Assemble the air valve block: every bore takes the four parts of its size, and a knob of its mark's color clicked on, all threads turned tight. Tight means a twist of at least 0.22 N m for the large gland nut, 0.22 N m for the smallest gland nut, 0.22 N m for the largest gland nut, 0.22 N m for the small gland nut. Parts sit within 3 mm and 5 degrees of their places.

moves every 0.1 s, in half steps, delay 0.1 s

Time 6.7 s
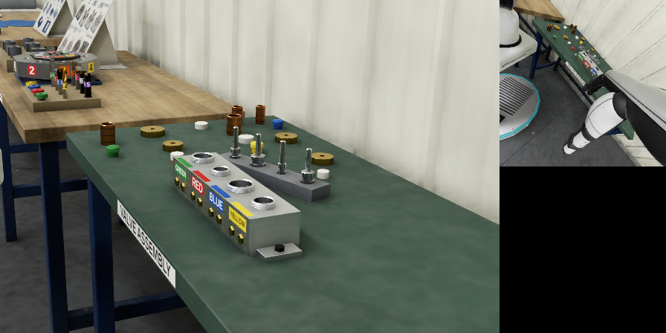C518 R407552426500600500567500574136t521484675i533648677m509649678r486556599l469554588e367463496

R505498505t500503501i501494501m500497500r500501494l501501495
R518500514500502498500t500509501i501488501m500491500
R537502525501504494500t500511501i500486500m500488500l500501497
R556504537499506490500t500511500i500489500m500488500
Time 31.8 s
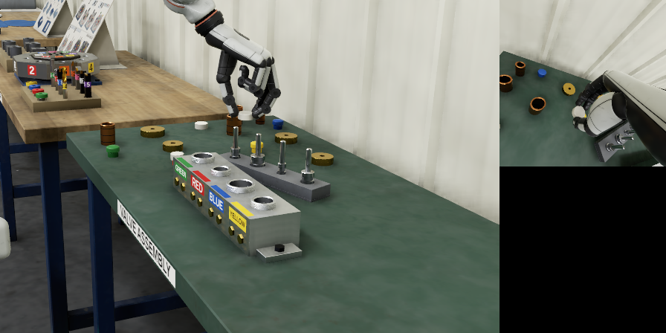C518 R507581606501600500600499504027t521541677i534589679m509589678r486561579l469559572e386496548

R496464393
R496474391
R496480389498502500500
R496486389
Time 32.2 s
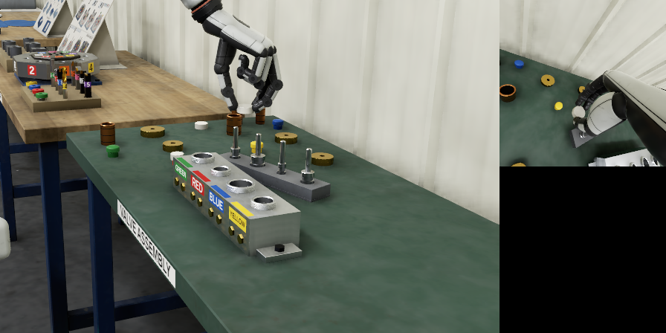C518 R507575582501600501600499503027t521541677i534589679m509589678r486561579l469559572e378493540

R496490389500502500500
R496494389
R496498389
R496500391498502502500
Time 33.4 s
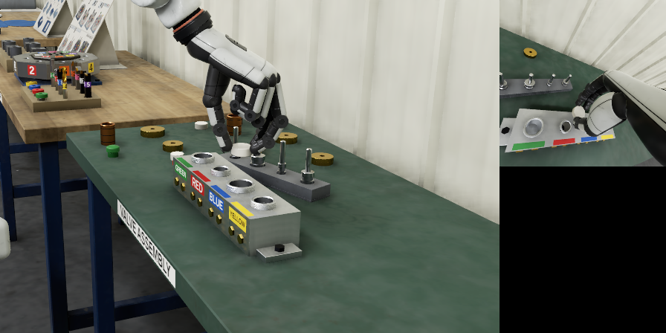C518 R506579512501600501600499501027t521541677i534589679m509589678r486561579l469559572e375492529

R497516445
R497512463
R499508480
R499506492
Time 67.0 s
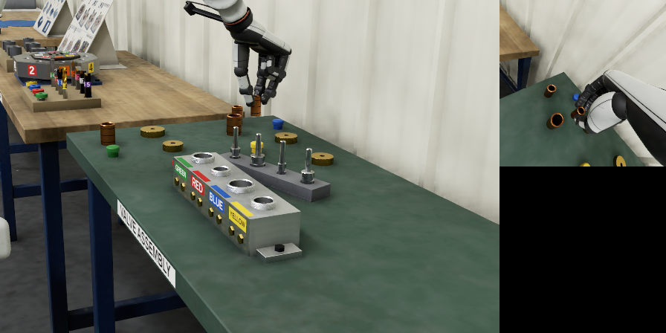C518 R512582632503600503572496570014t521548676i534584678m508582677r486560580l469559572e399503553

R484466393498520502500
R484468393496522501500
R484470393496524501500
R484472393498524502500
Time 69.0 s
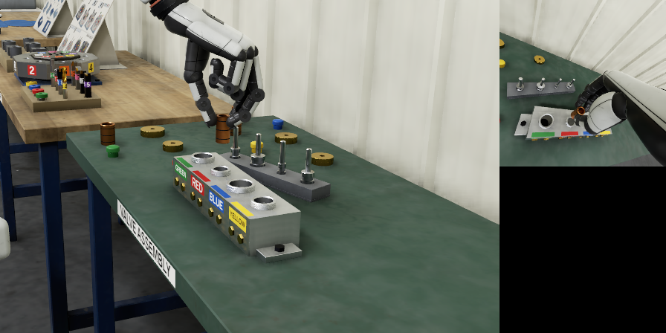C518 R497571522503600501600497502014t521548676i534584678m508582677r486560580l469559572e362490532

R499520492498504500500
R498512498
R500504500
hold
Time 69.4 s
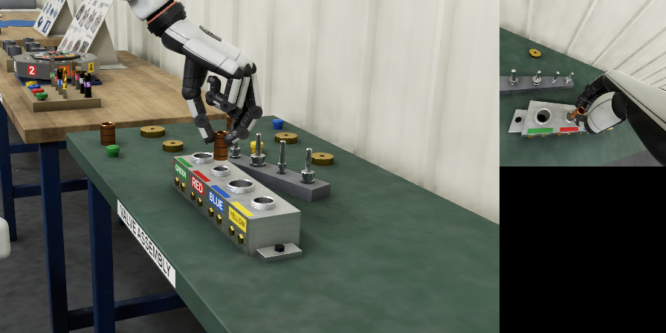C518 R497575520503600501600497500014t521548676i534583678m509583677r486560580l469559572e362490532

hold
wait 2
R498498502
hold
R498500502
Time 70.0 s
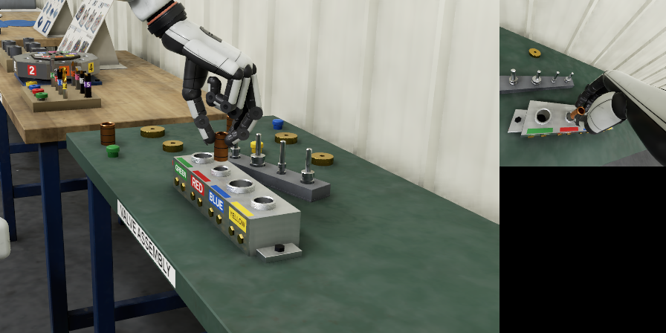C518 R497575521503600500600497500014t521548676i534583678m509583677r486560580l469559572e362490532

hold
hold
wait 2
R500502502
R500506502
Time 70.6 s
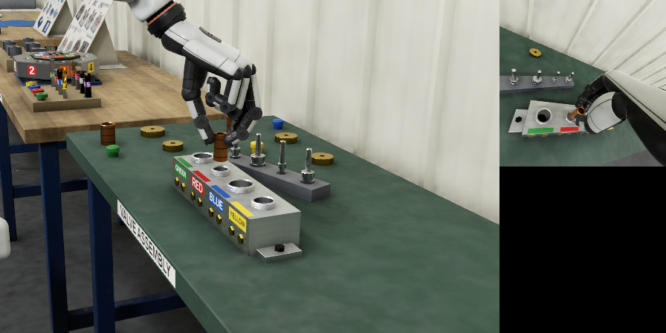C518 R497575521503600500600497500014t521548676i534583678m509583677r486560580l469559572e362490532

R498508502i498489496
R498508502
R498510500
R500510500
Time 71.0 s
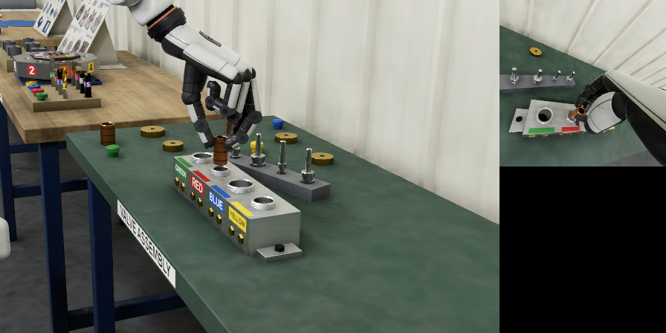C518 R497577521503600500600497500014t521548676i534583678m509583677r486560580l469559572e363490532

R500510500
R500508502
R498510502
R498510500
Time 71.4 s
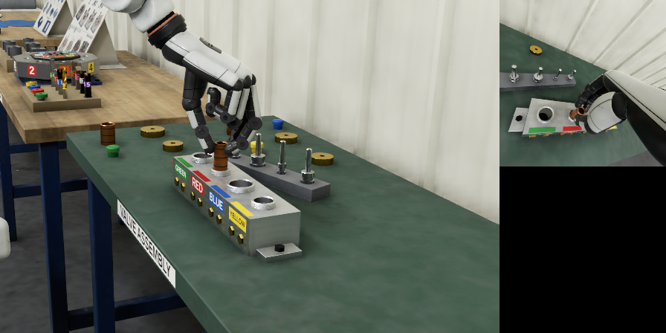C518 R497580521503600500600497500014t521548676i534583678m509583677r486560580l469559572e363491532

R498510500
R498510500t504514496
R498510500
R500510500
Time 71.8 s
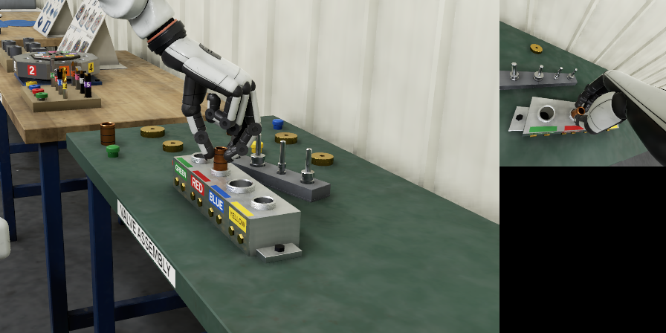C518 R497582521503600500600497500014t521548676i534583678m509582677r486560580l469559572e364491532

R500510500
R498510502
R498506502
hold
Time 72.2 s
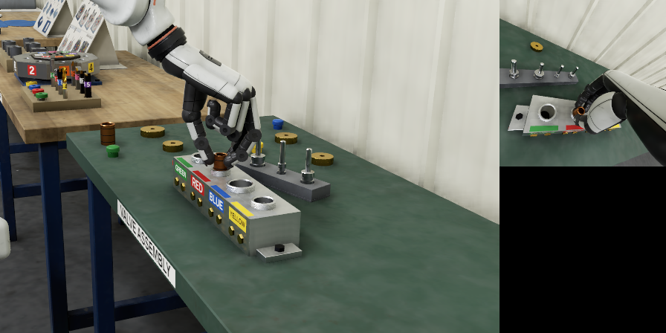C518 R497585521503600500600497500014t521547676i534583678m509582677r486560580l469559572e365491532

hold
R498498500500498500500t502512497i498490497m500497499
R498498500500496500500t501506499i499496499m500499500
Rt500499500i500501500m500501500
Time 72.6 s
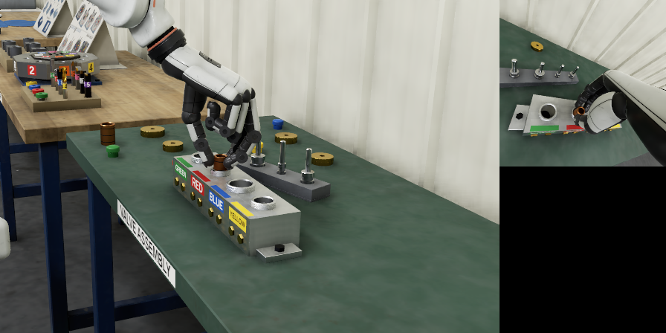C518 R497585521503600500600497501014t521547676i534583678m509582677r486560580l469559572e365491532

hold
R500494502t500499500i500501500m500502500
R499488506t500498500i500502500m500502500
R492482517t500496500i500504500m500504500
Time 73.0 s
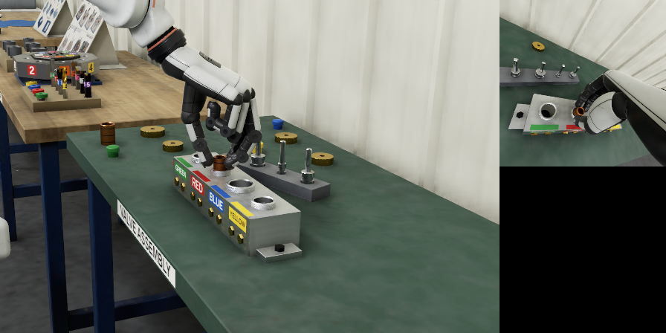C518 R497584522503600500600497502019t521545676i534585678m509585678r486560580l469559572e365491532

R482478532t500491500i500511500m500511500r500500504l501497503
R467478552t500487500i500514500m500515500r500498505l501497508
R457484569t500491500r500497510l500499506
R447488582i499505500l500499503
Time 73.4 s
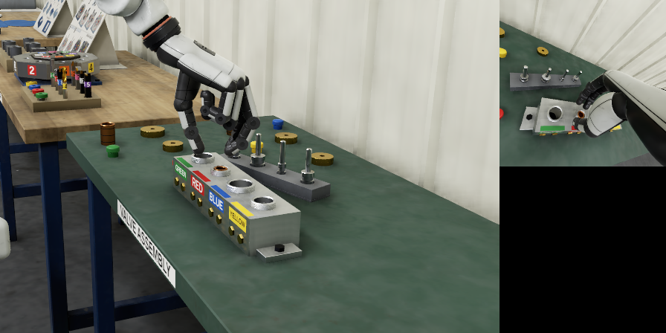C518 R492580530504600500600496502043t521534677i534598678m509598678r486559585l469556578e356490533

R444492588r500501505l500500502
R440496589r500500503l501500502
R438500589r500500503l501500502
R438502589l501500502
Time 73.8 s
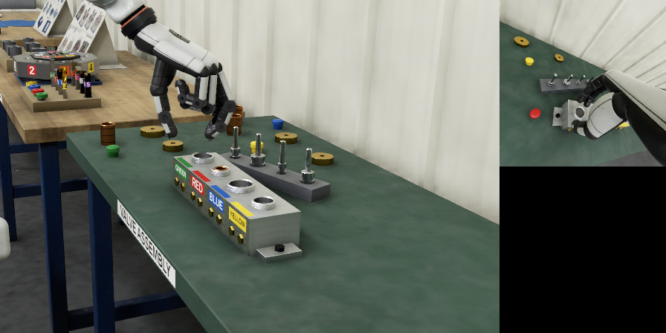C518 R478579551504600500600496502048t521532676i533601678m509601678r486558592l470556581e343492530

R440504589r500499501l500500503
R438506589
R438508587
R438508589l501499501
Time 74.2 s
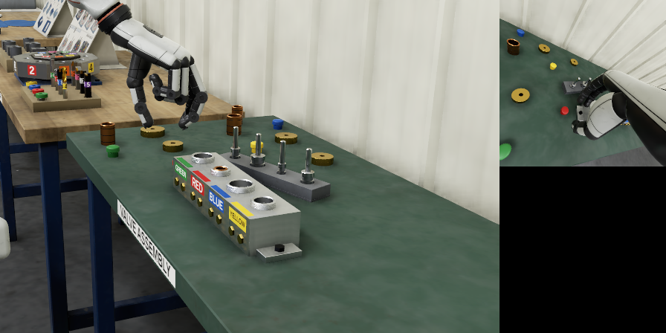C518 R464580570505600500600495502048t521532677i533601678m509601678r486557594l469556584e337494523

R436510589
R434512586
R434512586
R437512585
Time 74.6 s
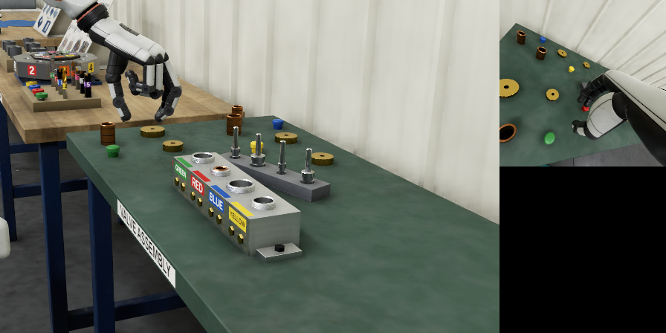C518 R450582588505600500600495502048t521532677i533601678m509601678r486557594l470555585e340494515

R437516583499498504500
R440518577
R445518566
R453516552
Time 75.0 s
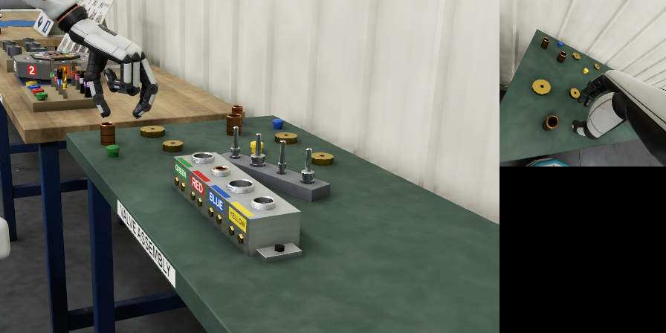C518 R438585603505600499600495502048t521532677i533601678m509601678r486557594l470555585e348493516

R465516538
R477514523
R484512512
R491508505502500502500
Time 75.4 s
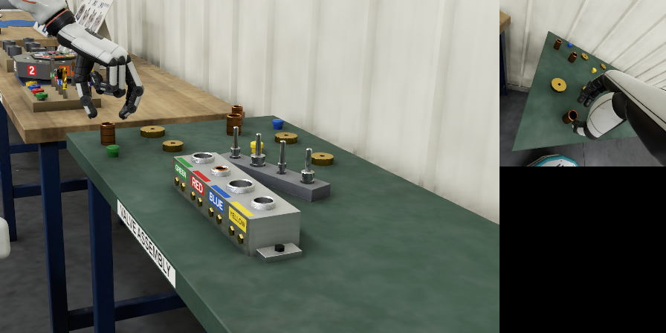C518 R431588610504600500600496502048t521532677i533601678m509601678r486557594l470555585e351492518

hold
hold
hold
hold
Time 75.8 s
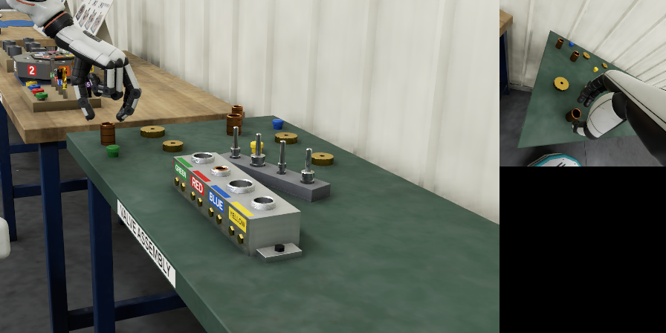C518 R430589611503600500600497502048t521532677i533601678m509601678r486557594l470555585e351492518

hold
R502500498
hold
hold
R500500498
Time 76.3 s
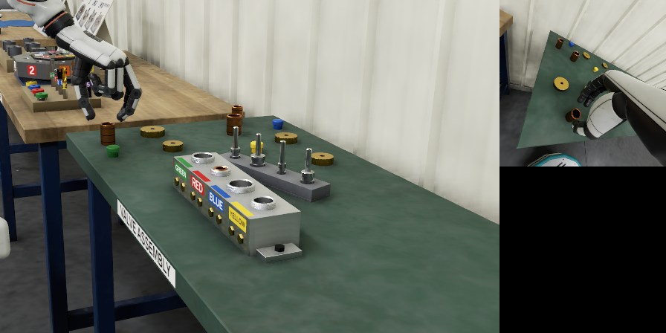C518 R431589611503600500600497502048t521532677i533601678m509601678r486557594l470555585e351492518

hold
R500502498t500503500i500496499m500498500
R500518500t500505500i500494499m500496500
R500534500i500495500m500496500
R500534500t500504500i500496500m500496500
R500522500t500504500i500496500m500496500
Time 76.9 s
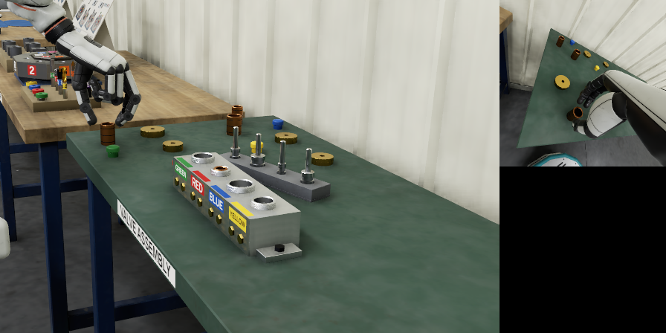C518 R431594611503600500600497502038t521536676i533595678m509597678r486557594l470555585e352492520

R500510500t500504500i500496500m500496500
Rt500504500i500496500m500496500
Rt500504500i500496500m500496500
Rt500504500i500496500m500496500
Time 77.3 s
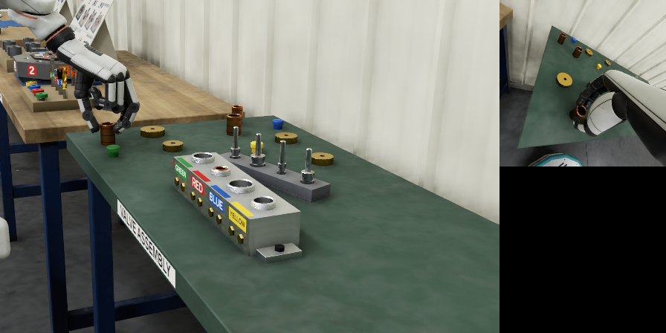C518 R431596611503600500600497502028t521541677i533590678m509592678r486557594l470555585e353491520

R500500498t500501500i500501500m500496500
Ri500499500m501500500
Rt501506498i500496499m500499499r500501499l500501499
Rt501512497i499493498m500496498r500500496l501500496
Rt501511497r500500496l501500496
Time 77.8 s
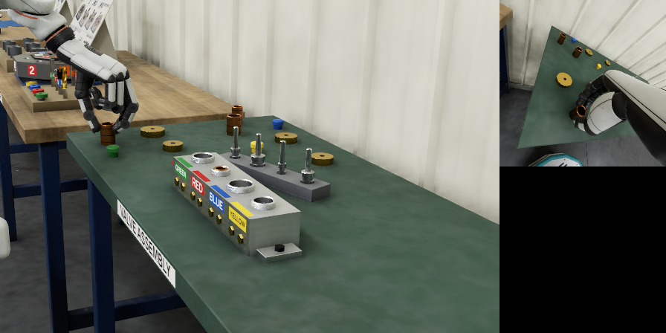C518 R431596611503600500600497502024t521543676i534589678m509589677r486557592l470556583e353491520

Rr500500496l501501496
Rr500500496l501501496
Rr500500496
Rt501510498r499501496l500501497
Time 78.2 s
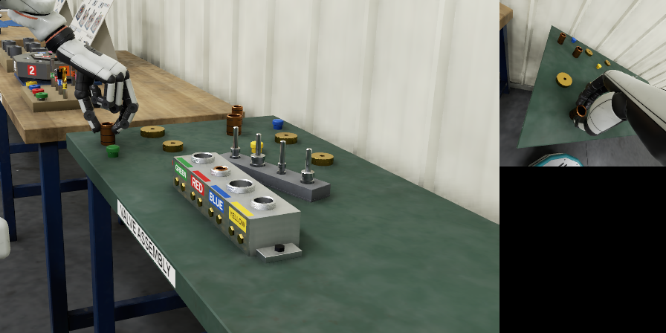C518 R430596611503600500600497502024t521544676i534589678m509589677r487557586l471557578e353491520

Rt501511497m500496498r499501496l500501497
Ri499494498m500495498r500501496l500501497
R502494498r500501497l500501497
R505486495t501512497i499493498r500502498
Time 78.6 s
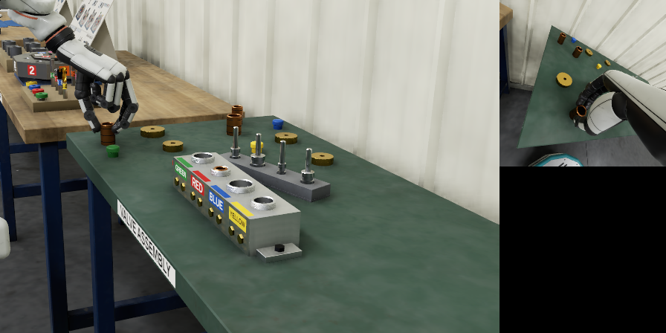C518 R431596611503600500600497502024t521544676i534589678m509589677r486558582l470558574e352492520

R512474483r499502498l500501498
R524466469
R539460451t501513497r499502499l500501499
R551460434i499492498m500494498
